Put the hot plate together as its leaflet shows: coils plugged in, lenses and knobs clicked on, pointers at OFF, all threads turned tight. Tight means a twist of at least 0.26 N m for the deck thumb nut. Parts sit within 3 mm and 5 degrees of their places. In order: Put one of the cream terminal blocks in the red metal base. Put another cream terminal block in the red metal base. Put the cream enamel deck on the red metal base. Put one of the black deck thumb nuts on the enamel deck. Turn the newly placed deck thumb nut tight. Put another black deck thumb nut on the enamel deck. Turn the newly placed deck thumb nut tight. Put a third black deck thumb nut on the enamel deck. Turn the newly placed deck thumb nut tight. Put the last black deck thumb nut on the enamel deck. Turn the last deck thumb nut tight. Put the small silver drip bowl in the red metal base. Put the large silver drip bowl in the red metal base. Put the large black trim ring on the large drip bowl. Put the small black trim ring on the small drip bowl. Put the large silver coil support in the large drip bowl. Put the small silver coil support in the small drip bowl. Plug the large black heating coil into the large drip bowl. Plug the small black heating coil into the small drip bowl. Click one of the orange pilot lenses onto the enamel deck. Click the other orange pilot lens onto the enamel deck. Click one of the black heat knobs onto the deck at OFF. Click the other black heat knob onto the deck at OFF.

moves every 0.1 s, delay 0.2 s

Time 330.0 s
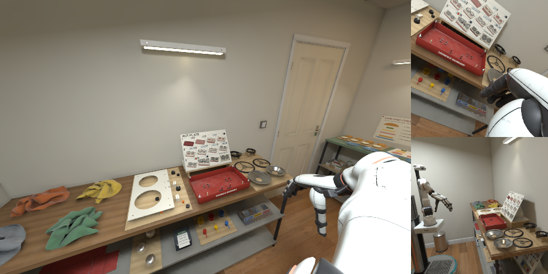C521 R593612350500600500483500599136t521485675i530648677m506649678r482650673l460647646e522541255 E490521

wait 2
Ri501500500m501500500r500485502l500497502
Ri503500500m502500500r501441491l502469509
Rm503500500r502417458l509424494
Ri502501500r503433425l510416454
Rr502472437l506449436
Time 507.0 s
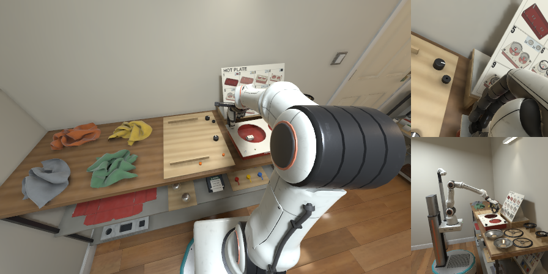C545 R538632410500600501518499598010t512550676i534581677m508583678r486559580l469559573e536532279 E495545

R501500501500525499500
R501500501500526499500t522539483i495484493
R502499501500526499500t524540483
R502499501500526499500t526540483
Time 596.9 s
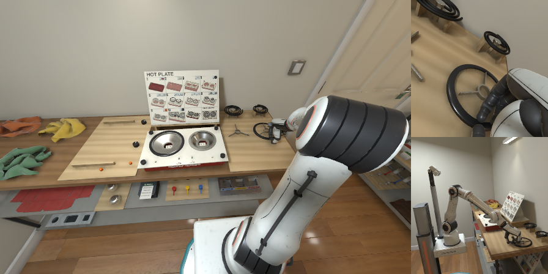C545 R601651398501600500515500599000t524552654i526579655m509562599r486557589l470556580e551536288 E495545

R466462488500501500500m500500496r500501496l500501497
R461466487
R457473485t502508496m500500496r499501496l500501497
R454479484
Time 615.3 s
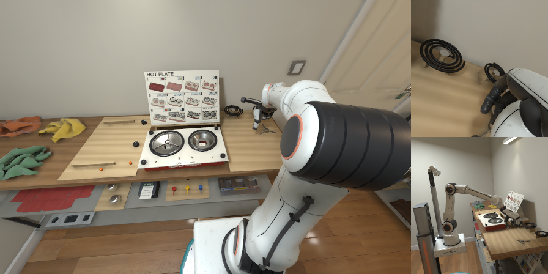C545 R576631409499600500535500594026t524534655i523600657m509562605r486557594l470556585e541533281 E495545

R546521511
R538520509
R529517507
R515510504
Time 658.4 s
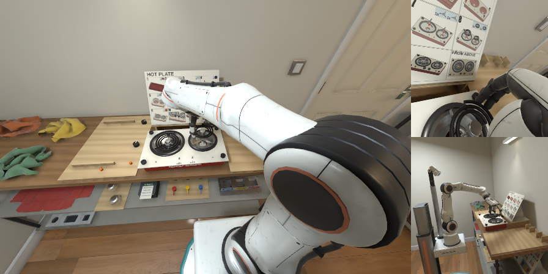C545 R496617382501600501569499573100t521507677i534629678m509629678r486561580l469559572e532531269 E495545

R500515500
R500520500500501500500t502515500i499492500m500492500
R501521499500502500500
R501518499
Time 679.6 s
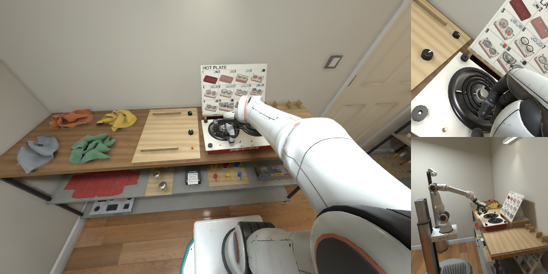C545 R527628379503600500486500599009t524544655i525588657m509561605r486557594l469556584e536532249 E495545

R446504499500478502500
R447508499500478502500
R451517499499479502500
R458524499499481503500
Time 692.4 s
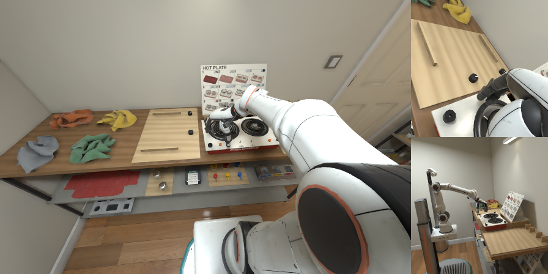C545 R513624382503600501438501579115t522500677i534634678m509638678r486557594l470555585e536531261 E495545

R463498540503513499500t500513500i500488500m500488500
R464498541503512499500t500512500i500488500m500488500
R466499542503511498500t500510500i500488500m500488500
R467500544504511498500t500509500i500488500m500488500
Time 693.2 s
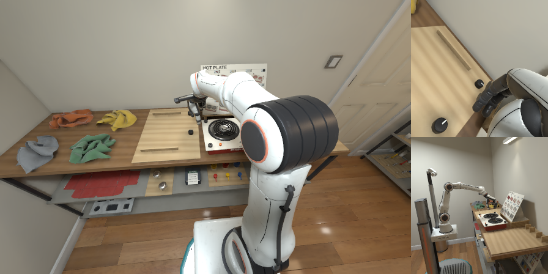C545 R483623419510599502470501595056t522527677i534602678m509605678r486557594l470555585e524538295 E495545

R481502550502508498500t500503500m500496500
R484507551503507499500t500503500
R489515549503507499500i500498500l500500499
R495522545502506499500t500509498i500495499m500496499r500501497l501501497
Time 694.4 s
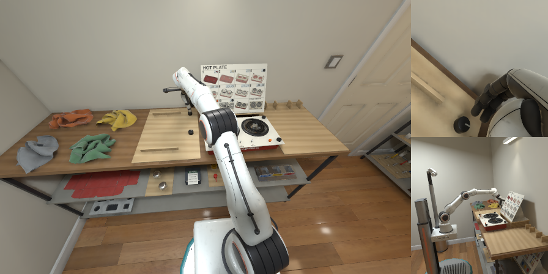C545 R472635460514599502491500600037t522537677i534596678m509596678r486557594l470555585e510567330 E495545

R502498499
R503498499
hold
hold
hold
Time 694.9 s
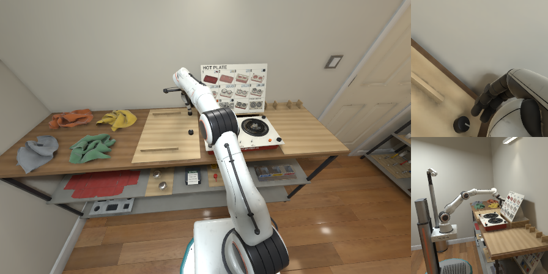C545 R472635460514599502491499600037t522537677i534596678m509596678r486557594l470555585e510567329 E495545

R499505504
R497511508
R496518508500500499500
R497519505
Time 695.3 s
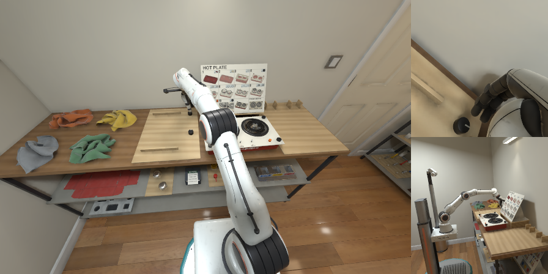C545 R471638462514599502491500600037t522537677i534596678m509596678r486557594l470555585e509570332 E495545

R499517502
R501514500t500503500i500498500m500498500
R501507500t500505500i500495500m500496500
R501502499t500505500m500496500
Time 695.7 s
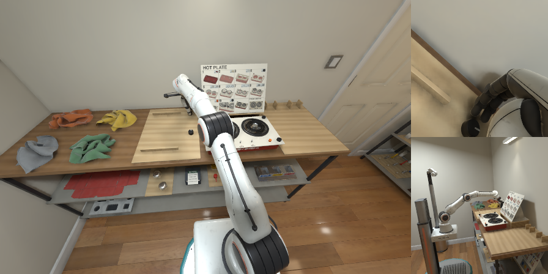C545 R470646463515599502491500600036t522538677i534595678m509595678r486557594l470555585e508574333 E495545

Rt500505500i500495500m500496500
Rt500499500i500499500m500496500
Ri500501500m500496500
Rt500502499i500498499m500501500
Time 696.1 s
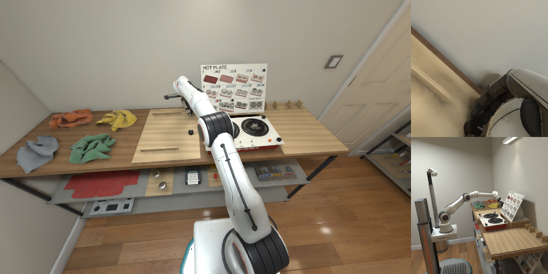C545 R470647463515599502491499600028t522542677i534591678m509590678r486557594l470555585e508574334 E495545

Rt500509498i499496499m500500499r499500499l500500499
Rt500511498i499495499m500498499r499500496l500500496
Rt501511498i499495499m500496499r500500496l501500496
R501496499i499494499r500500496l501501496
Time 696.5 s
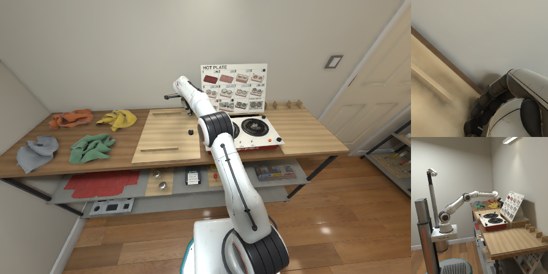C545 R470647463515599502491499600026t521543676i534591678m509590677r486557592l470555583e508574333 E495545

R501486499m500495498r500500496l501501496
R500473498i499493498r500501496
R497458493500502500500t501511497r500501496l500501497
R493450487500504500500i499493498r500501496l500501497
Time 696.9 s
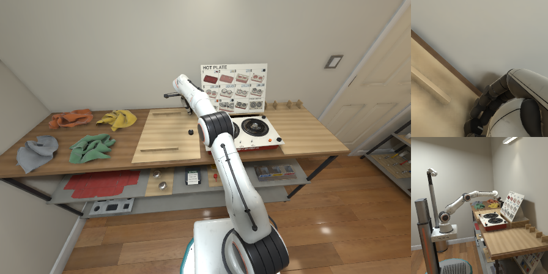C545 R470641463515599502491499600025t521544677i534590678m509590677r486557586l470557578e508573333 E495545

R491449481500508500500t502512497m500495498r500501496l500501497
R491452474499513500500t502514496i499492498m500494498r500501496l500501497
R498469465499521500500r499501497
R507484457499528499500r499502498l500501498
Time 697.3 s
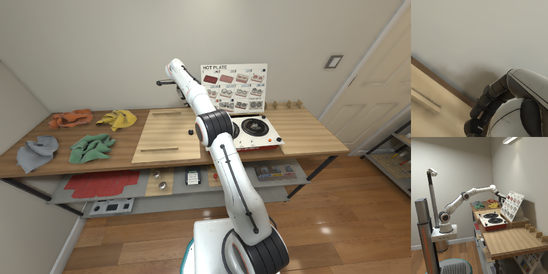C545 R467620456514599501504499600025t521544676i534590678m509589677r486558582l469558574e505568329 E495545

R522495455499528499500l500501499
R533498456498525499500
R541499457498523499500
R541500460498521498500
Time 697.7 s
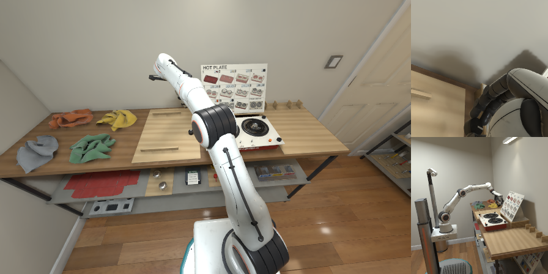C545 R474616437512599496543499590024t522544676i534590678m509590677r486560580l469559572e507555317 E495545

R544500460498520498500
R544500462498519499500
R544500463498519499500
R545500463497519498500
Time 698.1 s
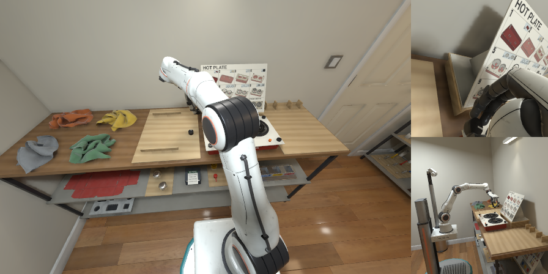C545 R490616422510599493565499576024t522544676i534590678m509590677r486560580l469559572e513547308 E495545

R545500462497519498500
R545500462498519499500
R545500462499519499500
R545500463498519499500
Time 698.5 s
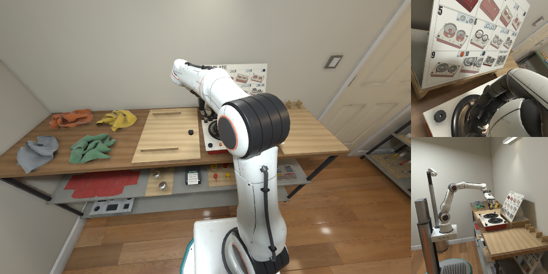C545 R511616404507599489586500552024t522544676i534590678m509590677r486560580l469559572e522538295 E495545

R544501463498519499500
R544502463498519498500
R544504462498519498500
R542507464498519499500
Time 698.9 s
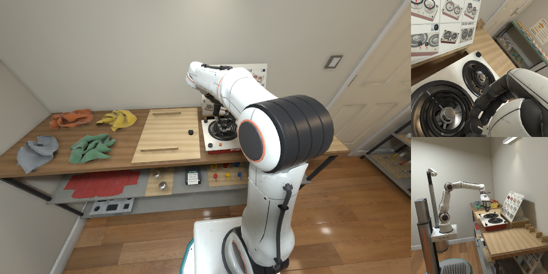C545 R527616391503599488596500529024t522544676i534590678m509590677r486560580l469559572e527535288 E495545

R533510472498517499500
R522512481498514499500
R511508490
hold
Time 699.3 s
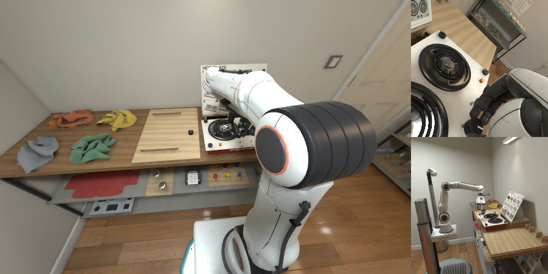C545 R543620377499599487600501501024t522544676i534590678m509590677r486560580l469559572e532533281 E495545

hold
hold
hold
hold
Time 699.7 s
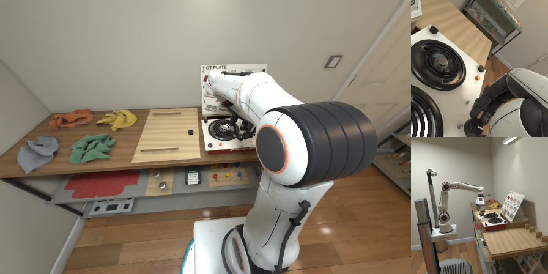C545 R544621376500599486600500500024t522544676i534590678m509590677r486560580l469559572e532533281 E495545

R500500499
R500501499500501500500
hold
R500500500500500500500
Rt502513497i498491497r500501499
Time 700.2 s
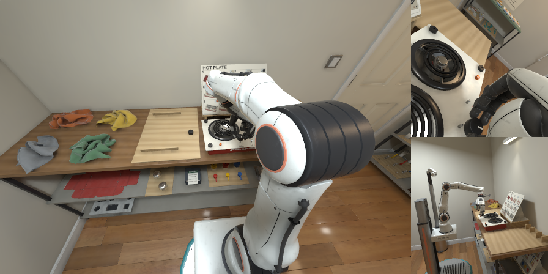C545 R544621376500599485600500499024t522544676i534590678m509590677r486560580l469559572e532533282 E495545

hold
R503502501
R507507504501502500500
R508512505
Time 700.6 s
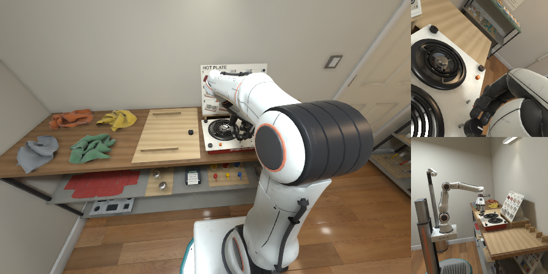C545 R545622376500599485600500499024t522543677i534590678m509589677r486561579l469559572e532533282 E495545

R505513503
R503510500
R501506499
R500502500
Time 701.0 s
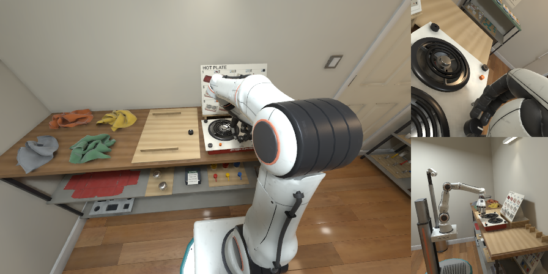C545 R547627378500599486600500497024t522543677i534590678m509589677r486561579l469559572e532534285 E495545

hold
R500500499
R500500498
R501500498
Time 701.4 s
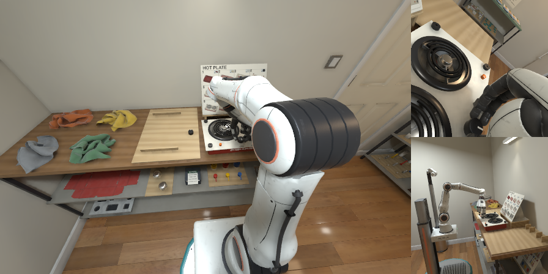C545 R547628378500599486600500497024t522543677i534590678m509589677r486561579l469559572e532534285 E495545

R503499499
R502500500
R500500501
R500501501
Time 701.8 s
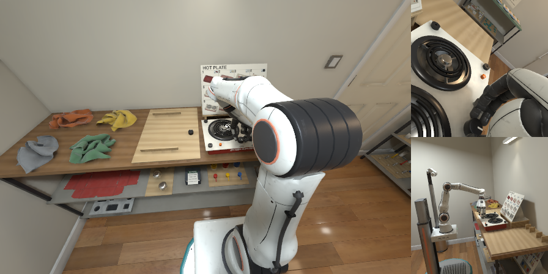C545 R547628378500599486600500497024t522543677i534589678m509588677r486561579l469559572e532534285 E495545

R500502499
R500503499
R500505499
R501505499
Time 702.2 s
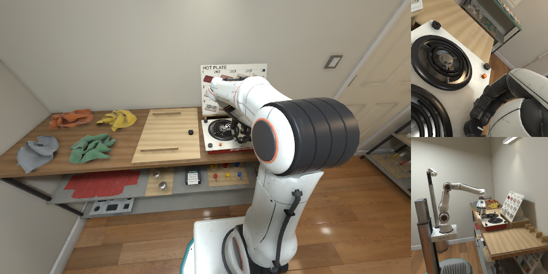C545 R547629378500599486600500497024t522543677i533589678m509588677r486561579l469559572e532534286 E495545

hold
hold
hold
Rt502517495i499491498m500494498
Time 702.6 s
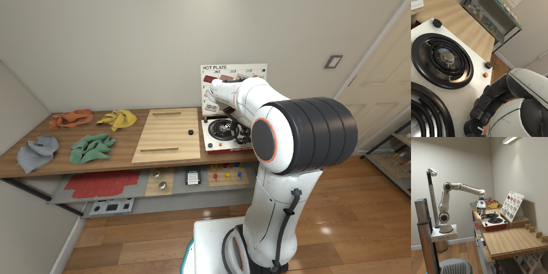C545 R547631378500599486600500497024t522543677i533589678m509588677r486561579l469559572e532534286 E495545

R500500499t502518495
hold
Ri498490497
R501504500
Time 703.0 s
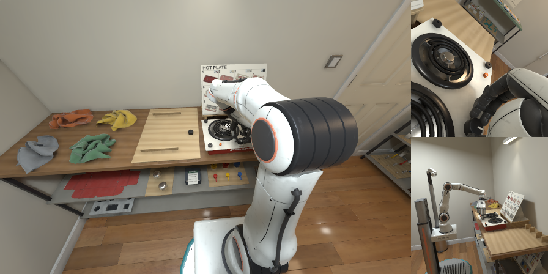C545 R547631378500599486600500497024t522544677i534590678m509589677r486561579l469559572e532534286 E495545

R501508500
R500508499
R501506499
R501501499
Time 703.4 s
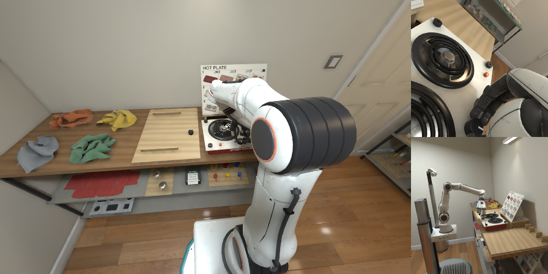C545 R547632378500599487600500497024t521543677i534589678m509589677r486561579l469559572e532534286 E495545

R500496499
R500496500
hold
hold
